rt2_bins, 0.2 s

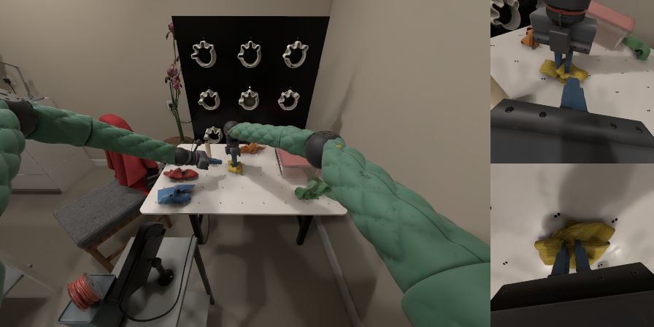R 968 96 23, -9 -3 -100, -93 -36 9, 11. L 905 169 81, 41 -81 -42, -89 -45 0, 0. Base. Head 2 36. Camera 153 8 637, 80 3 -60, 4 -100 0

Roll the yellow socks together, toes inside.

0 128 128 129 128 127 128 242 128 128 128 128 128 128 252 128 128 128 128 128
